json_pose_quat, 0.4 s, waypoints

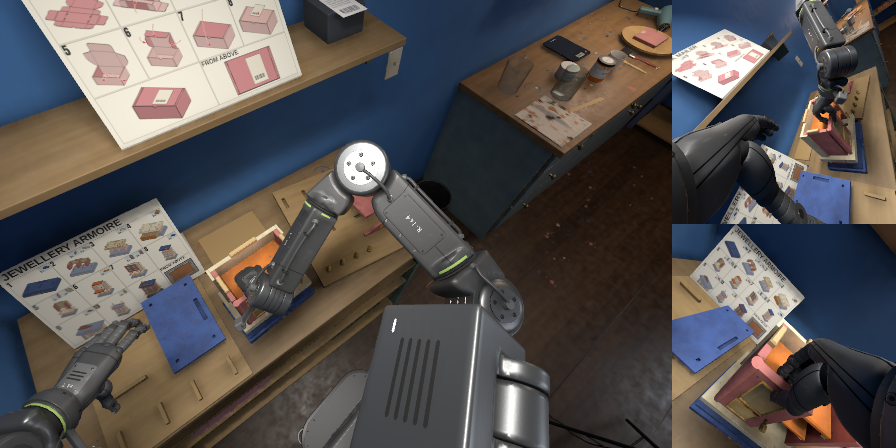R 475 17 280, 2 0 -100, 100 -7 2, 6, tips 12 27 104, 19 46 105, 5 46 105, -8 33 50, -17 32 46. L 439 253 472, 12 -17 -98, -55 81 -21, 81, tips 13 23 96, 18 -101 97, 3 -102 98, -11 -102 95, -24 -98 78. Base. Camera 148 103 1069, 34 -41 -85, -73 -68 4
{"right": {"position": [0.475, 0.017, 0.280], "rotation": [0.007, 0.733, 0.680, 0.009], "gripper": 0.006, "thumb": [0.012, 0.027, 0.104], "index": [0.019, 0.046, 0.105], "middle": [0.005, 0.046, 0.105], "ring": [-0.008, 0.033, 0.050], "little": [-0.017, 0.032, 0.046]}, "left": {"position": [0.439, 0.253, 0.472], "rotation": [0.031, -0.293, 0.950, -0.100], "gripper": 0.081, "thumb": [0.013, 0.023, 0.096], "index": [0.018, -0.101, 0.097], "middle": [0.003, -0.102, 0.098], "ring": [-0.011, -0.102, 0.095], "little": [-0.024, -0.098, 0.078]}, "base": [0.000, 0.000, 0.000]}

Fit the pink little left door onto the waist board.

{"right": {"position": [0.475, 0.018, 0.273], "rotation": [0.008, 0.733, 0.680, 0.009], "gripper": 0.000, "thumb": [0.017, 0.062, 0.085], "index": [0.016, 0.028, 0.096], "middle": [0.004, 0.029, 0.095], "ring": [-0.008, 0.034, 0.049], "little": [-0.016, 0.032, 0.046]}, "left": {"thumb": [0.013, 0.023, 0.097], "little": [-0.024, -0.098, 0.077]}}
